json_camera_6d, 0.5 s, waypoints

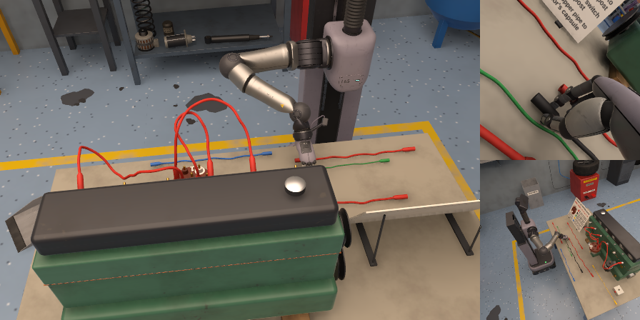R 237 34 1463, 12 68 73, 9 72 -69, 0, tips 18 31 104, 18 54 107, 4 29 64, -10 66 102. Base. Camera 1102, -4 -69 -72
{"arm": {"position": [0.237, 0.034, 1.463], "rotation": [0.989, -0.148, -0.020, 0.094, 0.720, -0.687], "gripper": 0.000, "thumb": [0.018, 0.031, 0.104], "index": [0.018, 0.054, 0.107], "middle": [0.004, 0.029, 0.064], "ring": [-0.010, 0.066, 0.102]}, "base": [0.000, 0.000, 0.000]}

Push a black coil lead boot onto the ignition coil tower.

{"arm": {"position": [0.237, 0.035, 1.463], "rotation": [0.989, -0.148, -0.020, 0.094, 0.721, -0.686], "gripper": 0.000, "thumb": [0.019, 0.045, 0.101], "index": [0.018, 0.048, 0.106], "middle": [0.004, 0.029, 0.065], "ring": [-0.010, 0.066, 0.102]}, "base": [0.000, 0.000, 0.000]}
